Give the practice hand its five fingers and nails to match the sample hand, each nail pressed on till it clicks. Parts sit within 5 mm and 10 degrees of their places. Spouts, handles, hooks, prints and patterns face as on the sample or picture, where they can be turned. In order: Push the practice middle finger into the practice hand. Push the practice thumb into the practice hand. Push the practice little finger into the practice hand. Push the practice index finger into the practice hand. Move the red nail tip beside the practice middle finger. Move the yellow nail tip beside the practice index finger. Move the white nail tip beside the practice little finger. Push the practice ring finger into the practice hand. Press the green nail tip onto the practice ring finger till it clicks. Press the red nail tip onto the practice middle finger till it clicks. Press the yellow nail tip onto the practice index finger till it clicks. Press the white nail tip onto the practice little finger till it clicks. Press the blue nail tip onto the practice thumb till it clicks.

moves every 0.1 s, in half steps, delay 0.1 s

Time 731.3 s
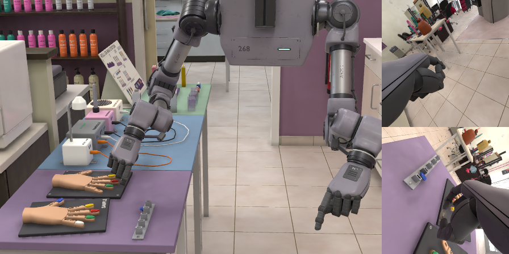C518 R446669659466594504484499401010t516528608i522562610m505544564r488542558l472539552e483621763 L578653552487599499563509577000t527417588i526390621m505459564r489463559l473463555e610631646

B483549445
B484546449
B488535461
B493521476
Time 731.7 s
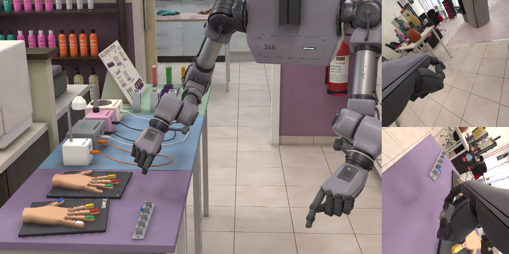C518 R463670680467594510468499405010t516528608i522562610m505544564r488542558l472539552e512621776 L575653553488599501574508566000t527417588i526390621m505459564r489463559l473463555e620631641

hold
hold
hold
hold
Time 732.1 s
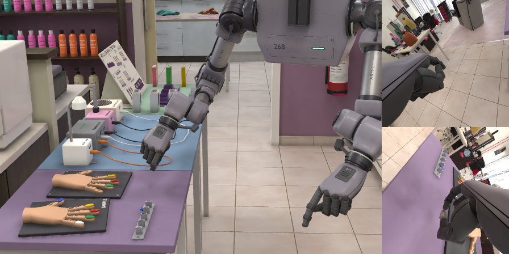C518 R465669683467594511466499406010t516528608i522562610m505544564r488542558l472539552e515621777 L574653553487599501576509564000t527417588i526390621m505459564r489463559l473463555e621631640

hold
hold
hold
R500510500
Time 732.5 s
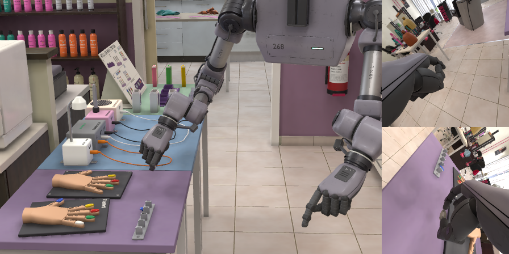C518 R465669683467594511466499406010t516528608i522562610m505544564r488542558l472539552e515621777 L574653553487599501576509564000t527417588i526390621m505459564r489463559l473463555e621631640

R499518498
R499514498498500501500
hold
Rt500504499i499495497
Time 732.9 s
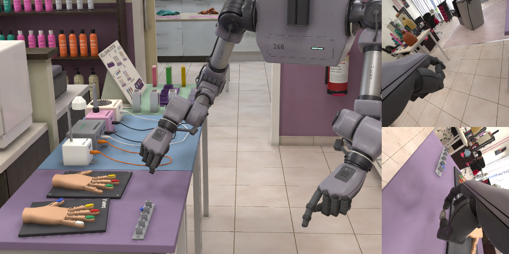C518 R465672682467594510466498406010t516528608i522562610m505544564r488542558l472539552e517622776 L574653553488599501576509564000t527417588i526390621m505459564r489463559l473463555e621631640

hold
hold
hold
hold
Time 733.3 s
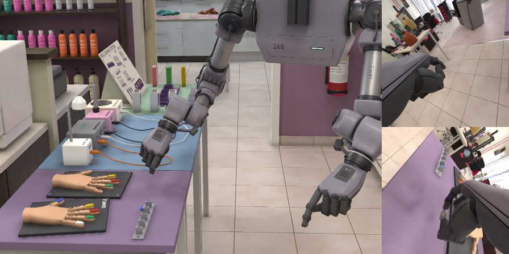C518 R465672682467594510466498406010t515527609i522562609m505544564r488542558l472539552e517622776 L574653553488599501576509564000t527417588i526390621m505459564r489463559l473463555e621631640

R499500498
hold
hold
hold
